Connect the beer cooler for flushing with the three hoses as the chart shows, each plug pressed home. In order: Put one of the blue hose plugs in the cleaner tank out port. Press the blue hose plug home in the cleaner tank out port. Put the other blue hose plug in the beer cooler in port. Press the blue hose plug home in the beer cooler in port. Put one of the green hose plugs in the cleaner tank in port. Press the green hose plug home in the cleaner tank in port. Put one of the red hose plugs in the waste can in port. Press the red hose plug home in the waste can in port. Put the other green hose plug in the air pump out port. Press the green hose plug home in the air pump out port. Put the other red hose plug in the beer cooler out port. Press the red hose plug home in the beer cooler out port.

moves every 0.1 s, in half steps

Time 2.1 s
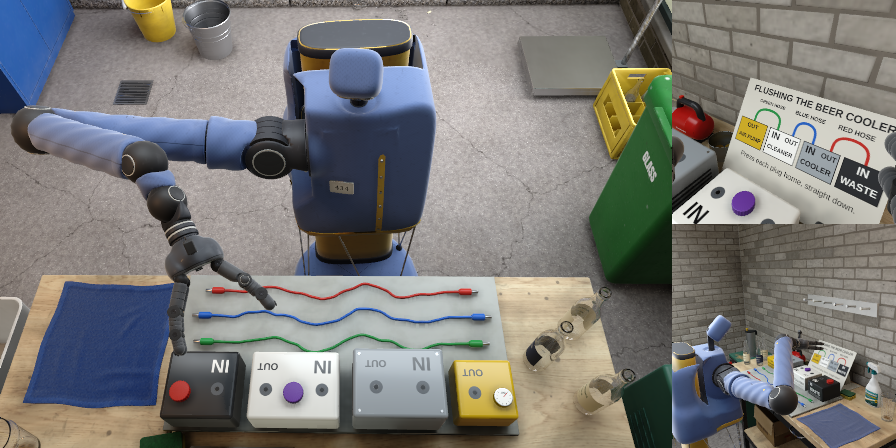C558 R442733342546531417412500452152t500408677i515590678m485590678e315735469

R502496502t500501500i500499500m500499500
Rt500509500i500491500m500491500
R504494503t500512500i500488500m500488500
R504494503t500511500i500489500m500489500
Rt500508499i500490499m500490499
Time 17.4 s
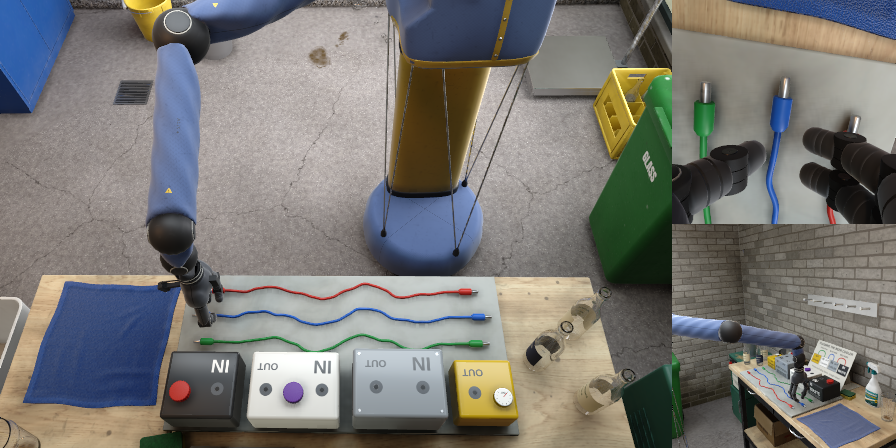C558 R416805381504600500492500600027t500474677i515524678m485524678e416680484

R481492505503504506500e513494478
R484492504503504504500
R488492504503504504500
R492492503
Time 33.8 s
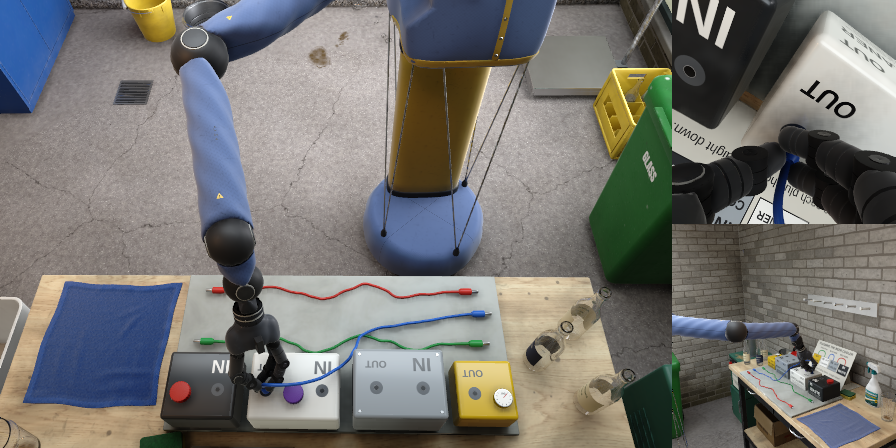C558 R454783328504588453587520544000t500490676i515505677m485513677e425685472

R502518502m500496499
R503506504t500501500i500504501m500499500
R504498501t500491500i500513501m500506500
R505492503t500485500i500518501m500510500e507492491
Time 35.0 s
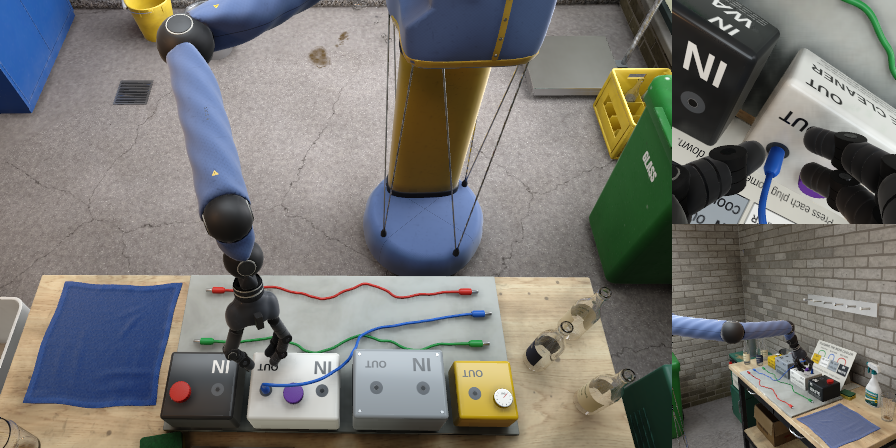C558 R453779342503590456589517541029t500474676i515525678m485525678e417681483

R521478588508532485500e470494545
R533480586510532486500
R546482580512532486500
R559484572512534484500
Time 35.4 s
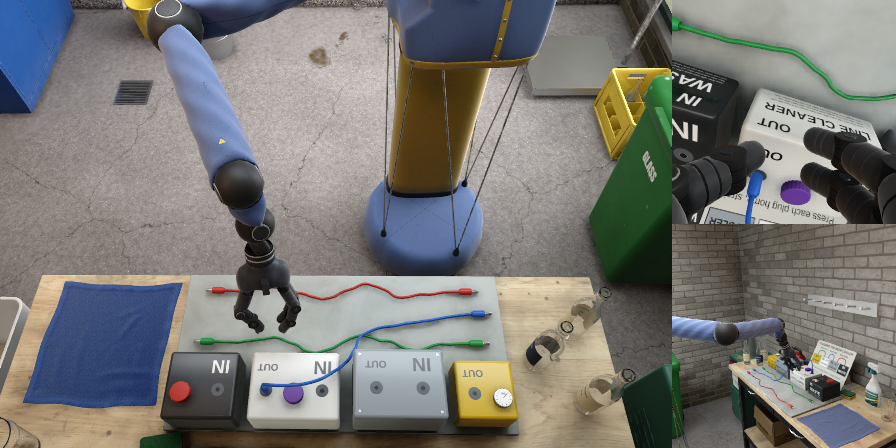C558 R459774361503592460598506519029t500474676i515525678m485525678e411680492

R570490563512534486500
R579490555510534486500
R586492548510534486500e515498476
R587494542510534488500e521496465
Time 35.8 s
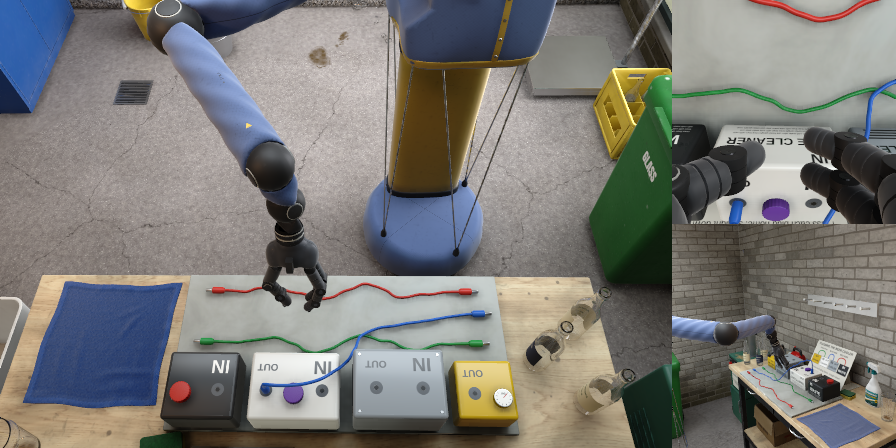C558 R473773372502593465600496497029t500474676i515525678m485525678e412680491

R592494535510534488500e528500455
R593498531510536488500e529504453
R593498527510536488500
R595500524511534490500
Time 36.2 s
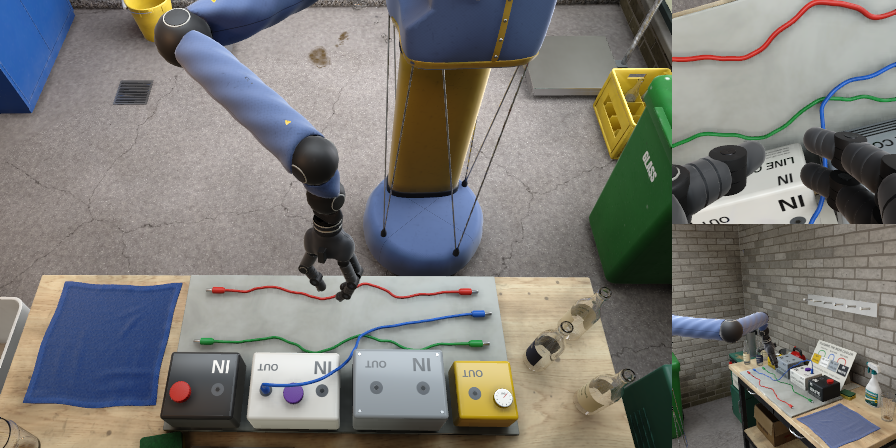C558 R494773380502596471593488466029t500474676i515525678m485525678e418680481

R594502522509534491500
R594502519509534491500
R593504517509536491500
R595504514509536493500
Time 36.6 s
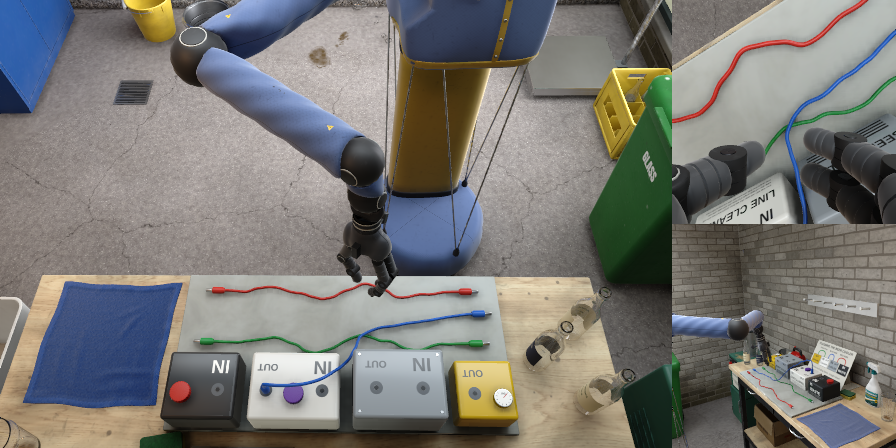C558 R514774384502597477580485442029t500474676i515525678m485525678e428682468

R595506512509534493500
R595508510509534493500
R595512510509536493500
R594512508507536495500
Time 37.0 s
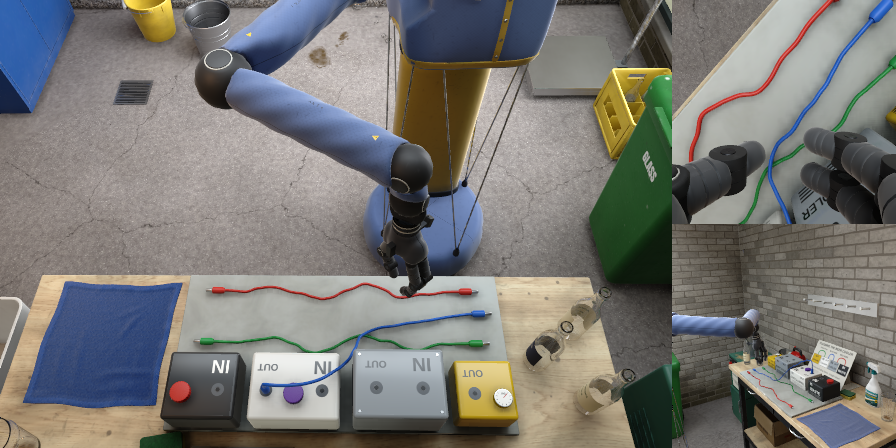C558 R535777386502599483561486422029t500474676i515525678m485525678e442685455

R592514507507536495500
R594518506507536495500
R592522505508536497500
R591522503508536497500
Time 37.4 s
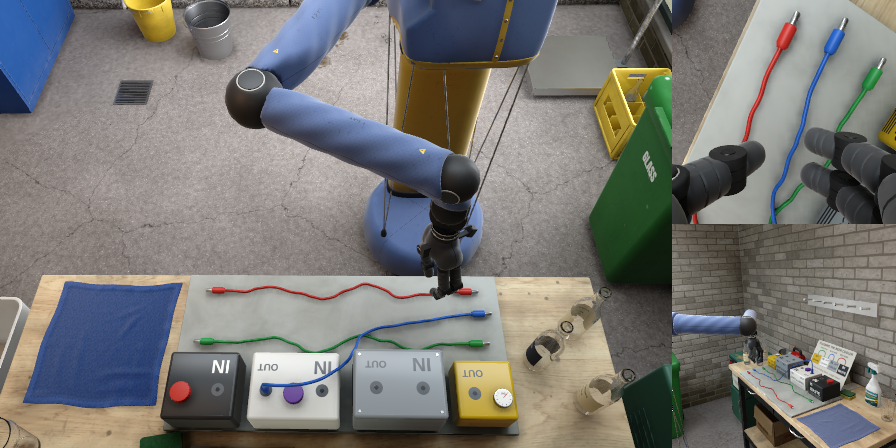C558 R555781387500599488537489408029t500474676i515525678m485525678e459687443

R589528499508536497500
R585534498508536497500e586410453
R581542498508536497500
R578546495506538497500
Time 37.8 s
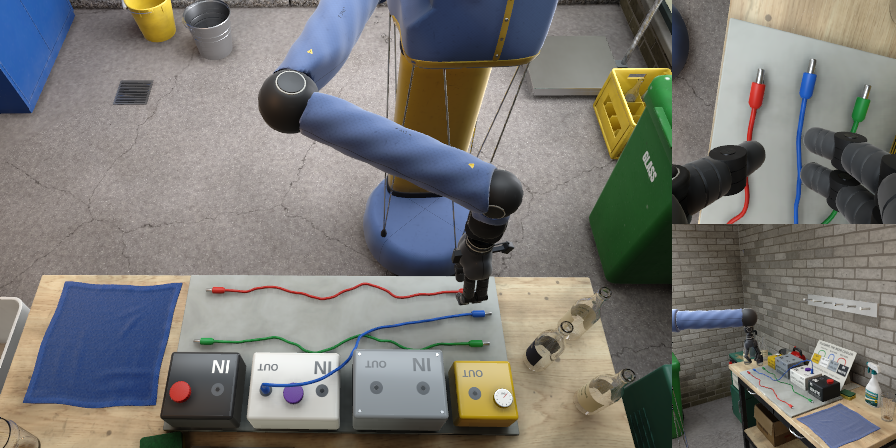C558 R573789386500600495510495401029t500474676i515525678m485525678e478678433

R562556497506528497500
R541552492504520497500e557470477
R521548495
R512532496
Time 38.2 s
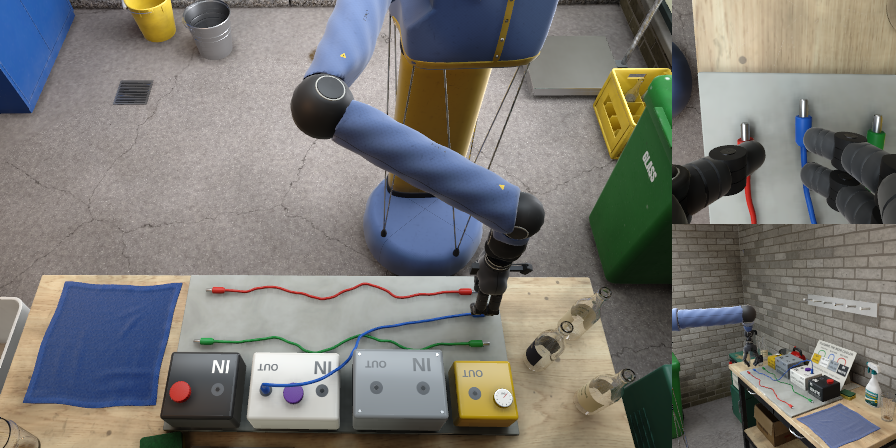C558 R583801385500600498494498400029t500474676i515525678m485525678e491676428

R504520501
hold
hold
hold
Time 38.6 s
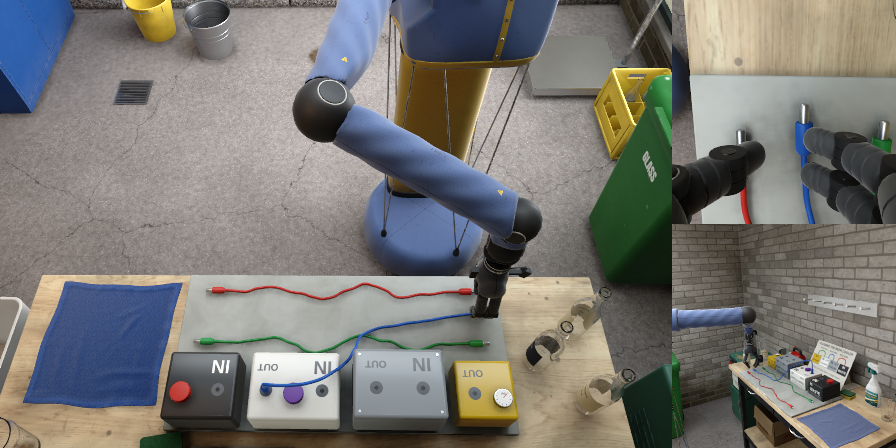C558 R583804385500600498494498400029t500474676i515525678m485525678e491679428

R510480502i500501500m500501500
R516460502
R520444501
R522438501
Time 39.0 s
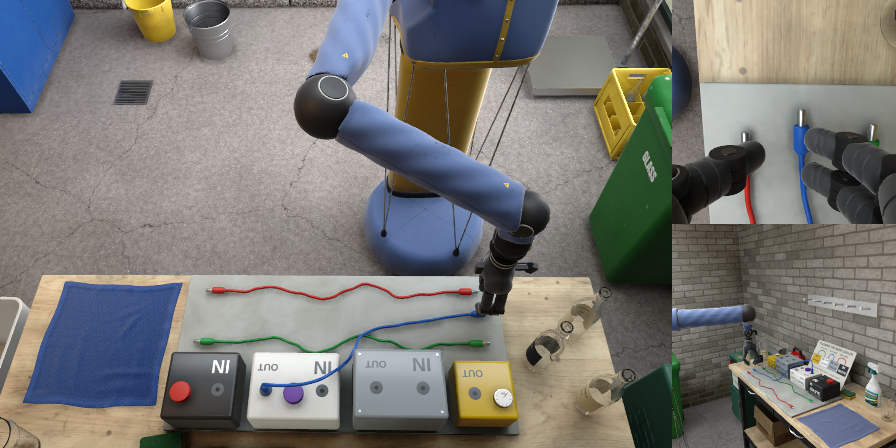C558 R586797385500600498494498400029t500474676i515525678m485525678e492675428

R524440500e516466496
R520450501e518466497
R516458500e520462497
R512468502e516454500
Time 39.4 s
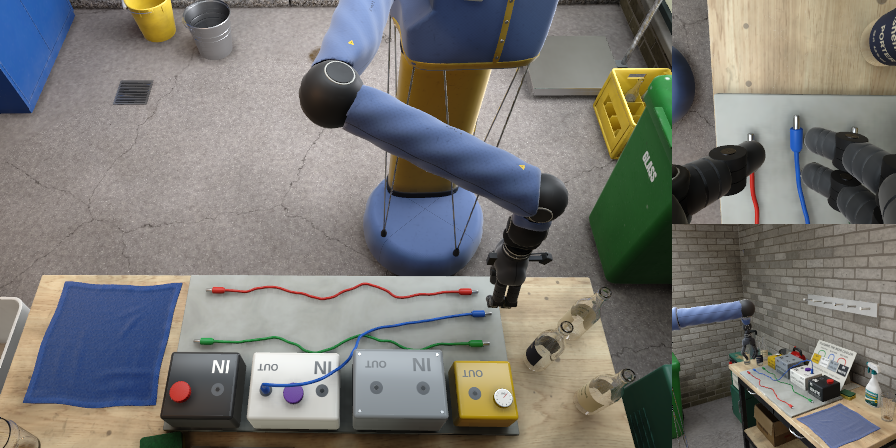C558 R590787384500600498494498400029t500474676i515525678m485525678e495667427

R510476501e514466498
Re504494499
hold
hold
